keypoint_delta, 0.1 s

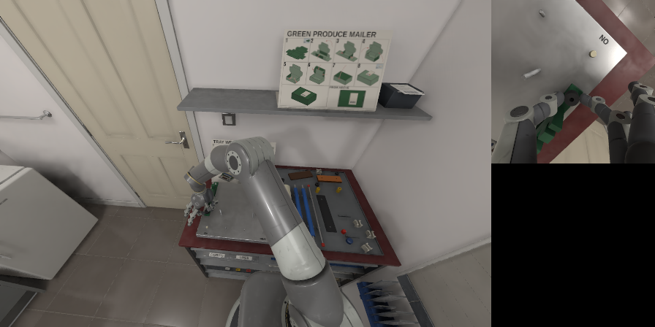R -219 827 479, 0 100 -2, -87 -1 -50, 26, tips 0 -28 176, 30 104 172, 0 21 177, -30 108 170. Base. Camera 892, 0 69 72, 100 0 0

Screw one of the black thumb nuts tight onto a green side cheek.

R500500500484501500515500500t500507498i500515490m500491497r500512492 B500500500
